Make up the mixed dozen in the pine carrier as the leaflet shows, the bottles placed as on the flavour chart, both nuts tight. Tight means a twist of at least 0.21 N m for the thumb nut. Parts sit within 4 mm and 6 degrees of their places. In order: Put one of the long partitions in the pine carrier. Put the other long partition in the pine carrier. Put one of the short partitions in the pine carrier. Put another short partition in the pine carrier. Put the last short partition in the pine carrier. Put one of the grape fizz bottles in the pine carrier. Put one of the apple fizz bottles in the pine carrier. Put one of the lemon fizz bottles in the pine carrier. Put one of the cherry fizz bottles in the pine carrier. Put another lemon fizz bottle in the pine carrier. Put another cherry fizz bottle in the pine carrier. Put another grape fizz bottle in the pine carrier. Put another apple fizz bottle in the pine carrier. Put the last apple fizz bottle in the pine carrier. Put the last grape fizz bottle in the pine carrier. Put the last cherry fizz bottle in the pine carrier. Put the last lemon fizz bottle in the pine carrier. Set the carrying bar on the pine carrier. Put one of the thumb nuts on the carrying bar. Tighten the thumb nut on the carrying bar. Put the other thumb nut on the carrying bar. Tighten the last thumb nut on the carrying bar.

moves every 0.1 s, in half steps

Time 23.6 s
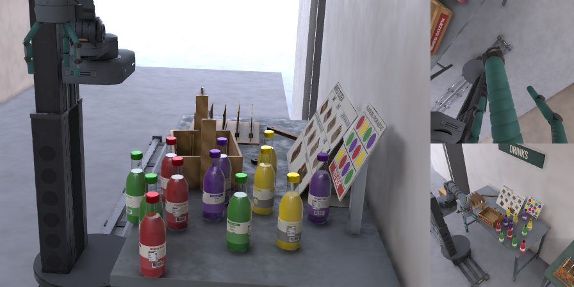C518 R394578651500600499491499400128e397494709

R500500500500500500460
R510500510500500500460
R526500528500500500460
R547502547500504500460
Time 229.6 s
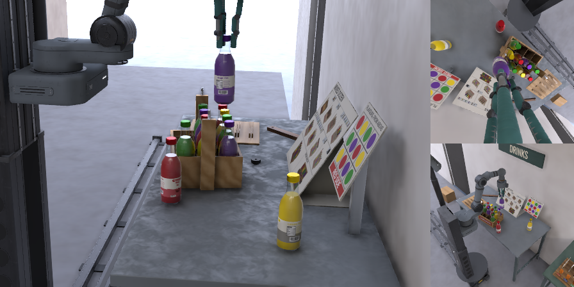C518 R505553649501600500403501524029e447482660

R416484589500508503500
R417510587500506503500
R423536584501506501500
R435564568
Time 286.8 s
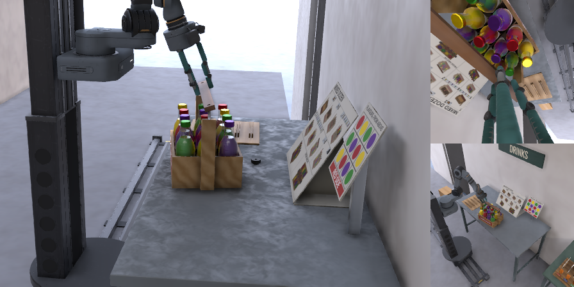C518 R491597702536593503407536493044e447489740

R503506500
R504506501
R504504501
R503504500
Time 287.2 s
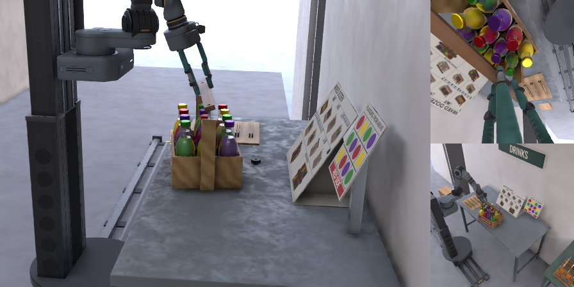C518 R491597702535593503407535493044e447489740

R503506497
R501506499
R500506500
hold
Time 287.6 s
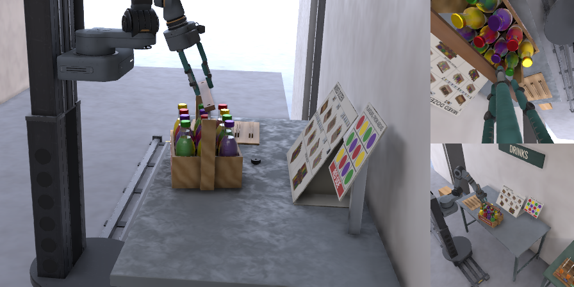C518 R491597702536593503407536493044e447489740

R500508500
R499508501
R499506504
hold
R503506503
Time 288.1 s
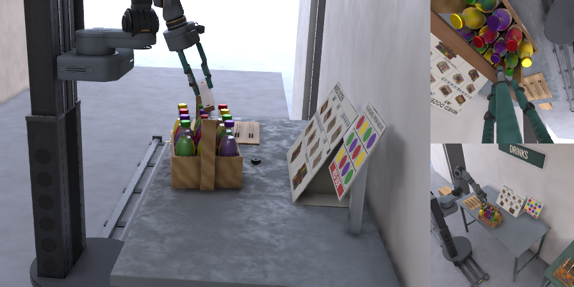C518 R490598702536593503407536494044e447489740

R506504503
R507504504
R509502503
R508502500
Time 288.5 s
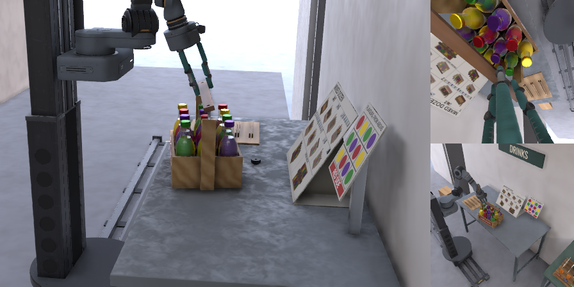C518 R491597702535594503407535494044e448489740

R508504500
R506504497
R504506496
hold
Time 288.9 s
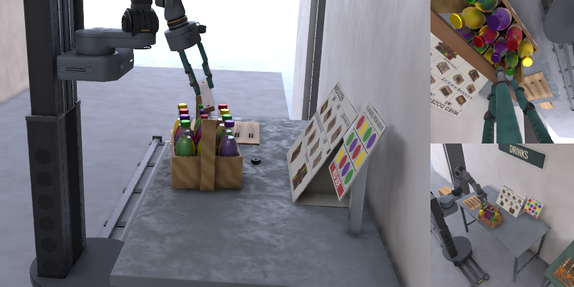C518 R491598702535594504407535495044e448489739

hold
R503504497499502499500
R504504498500508500500
R504504498500510500500
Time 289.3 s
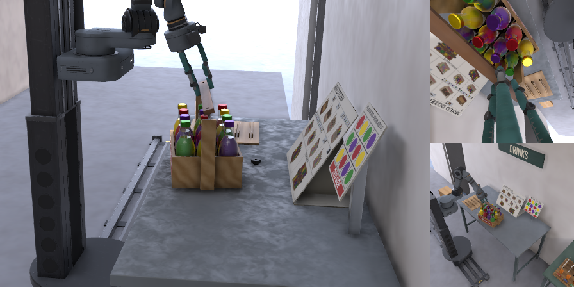C518 R491598702536593504407536496044e448489739

hold
R501506499501504501500
R501506499501500501500
R500506500500498500500
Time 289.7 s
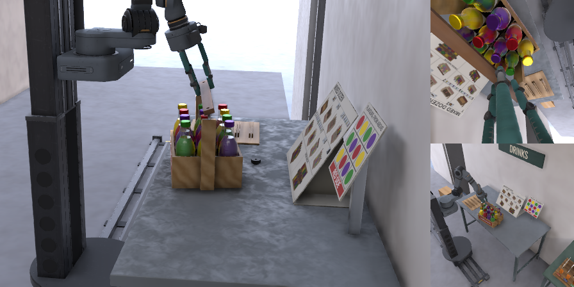C518 R491598702535593504407535497044e448489739

hold
R503506500
hold
hold
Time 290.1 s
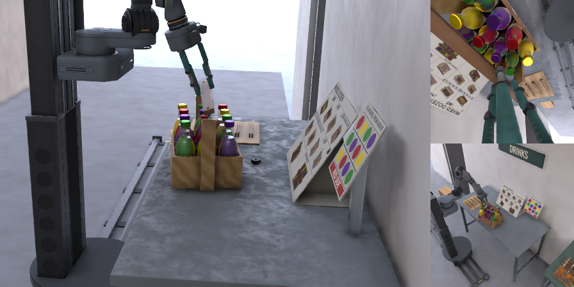C518 R491598702535593504407536497044e448489739

R501504499
R503506497
R501506499
R499506499
R500506500
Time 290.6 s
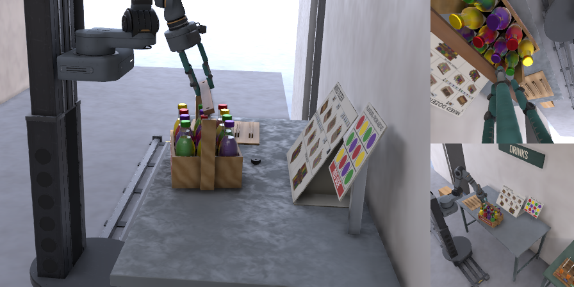C518 R491598702536593504407536496044e448489739

hold
R500506503
hold
R502506504
R504504504
R506504506
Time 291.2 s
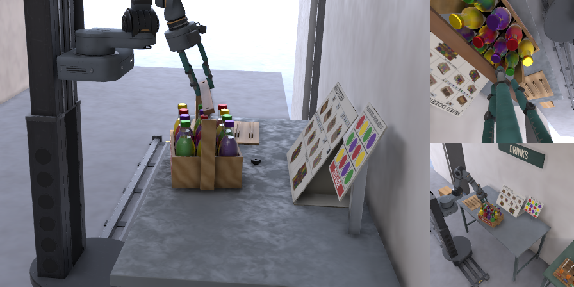C518 R491598702535593504407536496044e448489739

hold
R507504504
hold
R509504503
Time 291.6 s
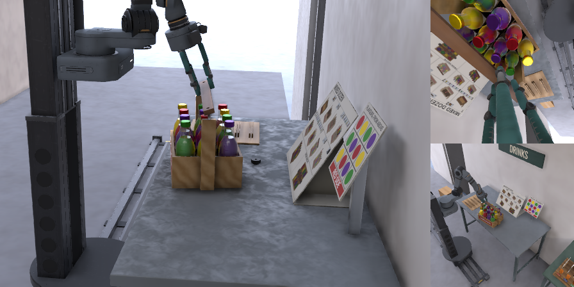C518 R492598702535594504406535497044e448489739

hold
R506504500
R504506498
hold
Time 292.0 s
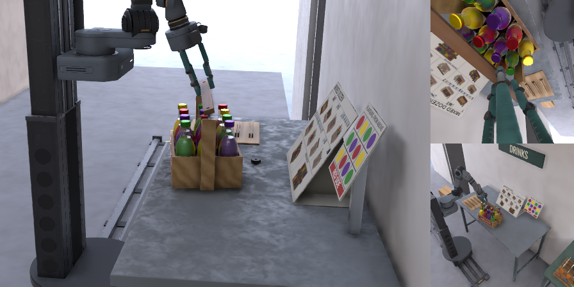C518 R492598702535593504407535497044e448489739

R501506496
hold
R498508496500498500500
R496508496
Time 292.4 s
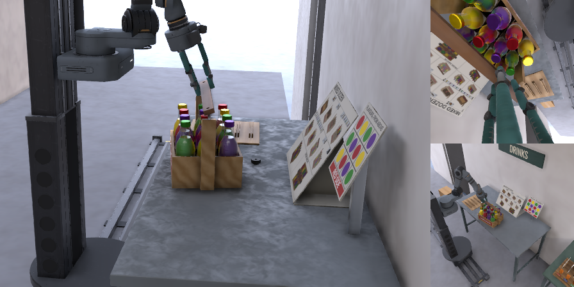C518 R491598702536593504407536496044e448489739

R496508496
hold
R497508497
R497506500
R499506501
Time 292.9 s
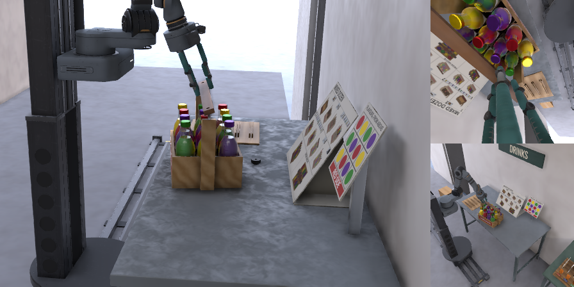C518 R491598702536593504407536495044e448489739

R501506501
R502506504
R504504507
R506504508
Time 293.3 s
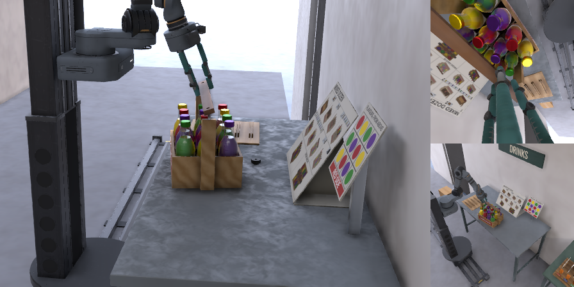C518 R491598702536593504407536495044e448489739

R507504510
R507504513
R509502511
R510502512
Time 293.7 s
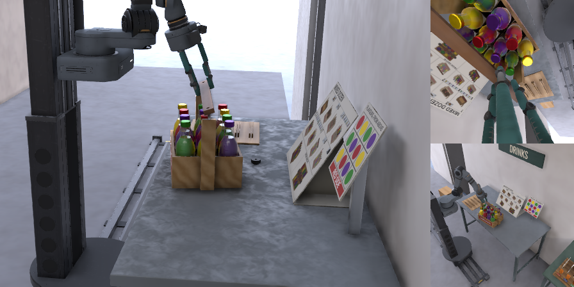C518 R492598702535594503407535497044e448489740

hold
R507504513
R509504511
hold
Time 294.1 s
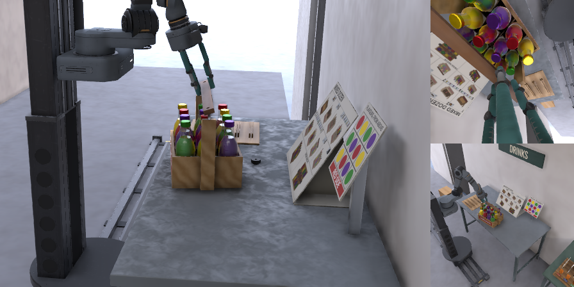C518 R492597702535594503406535497044e448489740

hold
R506504508
R504506507
R504506504
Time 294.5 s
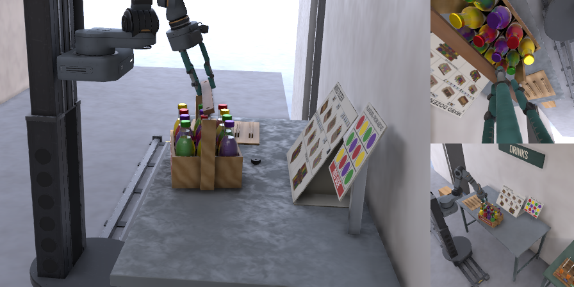C518 R492597702535593503407536498044e448489740

hold
hold
R503506503
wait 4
R501506499
R500506497
R498508496
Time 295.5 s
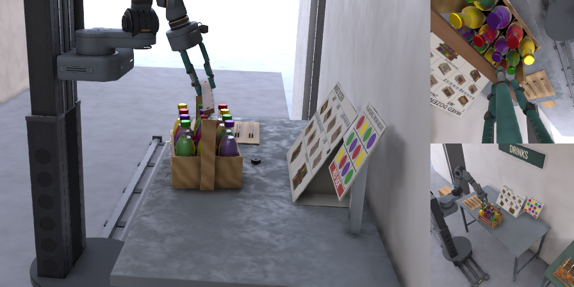C518 R492597702536593503407536498044e448489739

R498508493
R495508490
R494510489
R494510486
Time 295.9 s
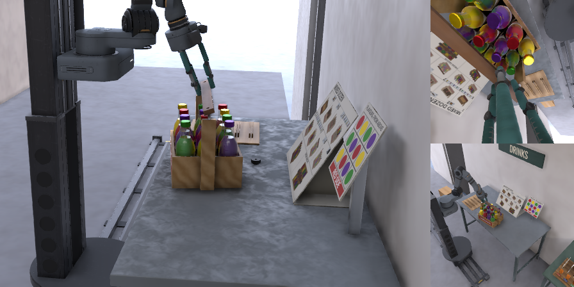C518 R492597702536593504407536497044e448489738

R494510486
R498508487
R500506492
R503504494
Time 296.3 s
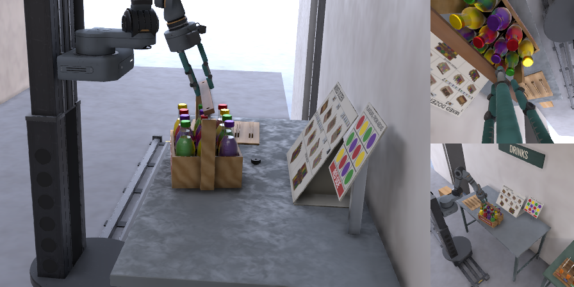C518 R491598702536593504407536496044e448489738

R503504497500498500500
R503504500
R503504500497496500500
R503504503
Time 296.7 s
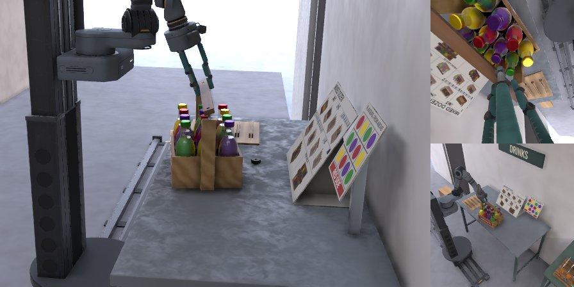C518 R491598702536593504407536496044e448489738

R503504503500500500500
R501506501
hold
R500506503
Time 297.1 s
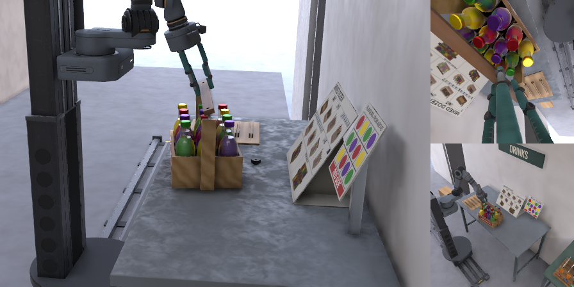C518 R491598702536593504407536496044e448489738

R497508503
R496508504
R494508506
R496508507
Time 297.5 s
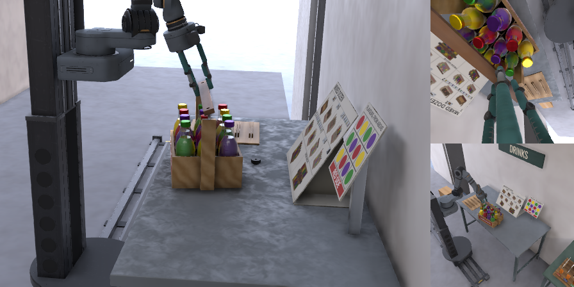C518 R491598702536593504407536495044e447489739

R496508510
R497506511
R498508514
R498508517
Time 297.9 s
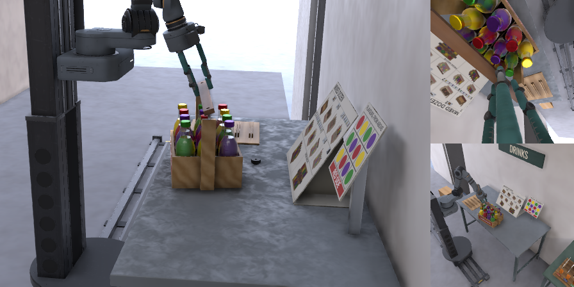C518 R490598702536593503407536495044e447489739

R499506518
R502506516501498501500
R503506511501494501500
R503506508500492500500
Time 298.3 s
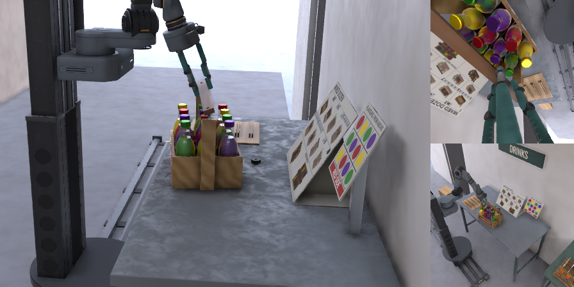C518 R490598702536593503407536494044e447489740

R504506507500492500500
R504506504501496501500
R506506503504502501500
R506506500506504500500
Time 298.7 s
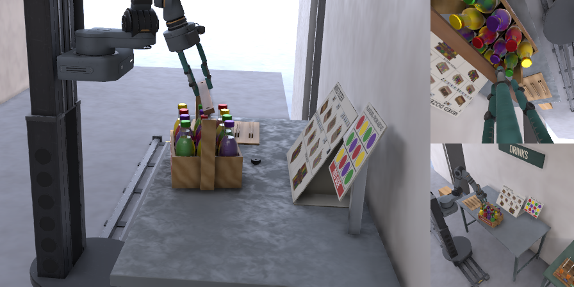C518 R490598702535594503407535494044e448489739

hold
R503506500503502500500
R503506503
R504504504
hold
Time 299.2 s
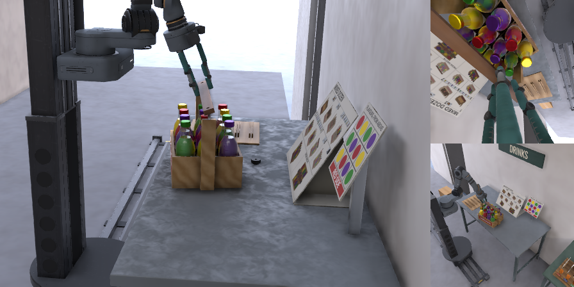C518 R490598702535593504407536495044e447489739

R506506506
R504504507
R507504510
hold
R507504513
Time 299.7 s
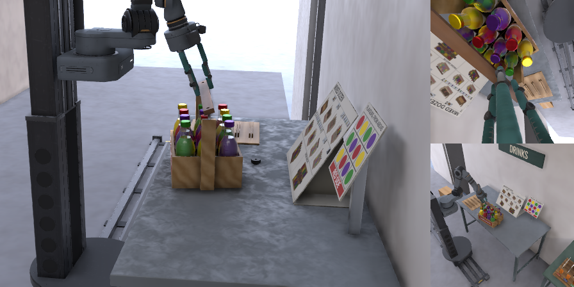C518 R491598702535593504407535495044e448489739

R509504514
hold
R509504517
R509502517
